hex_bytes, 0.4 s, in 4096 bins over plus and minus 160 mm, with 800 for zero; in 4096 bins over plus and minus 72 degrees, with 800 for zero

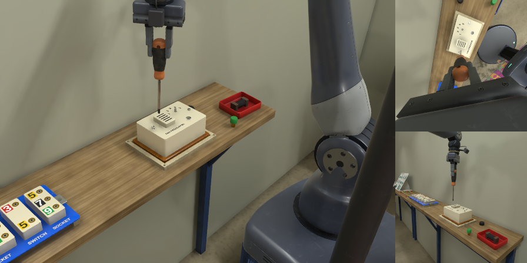R -72 430 942, -1 100 0, 99 1 -12, 31. Base. Camera 720, 2 57 82, 100 -4 0

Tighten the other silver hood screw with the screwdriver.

76177D7FC7F17FC60ACDB800800800
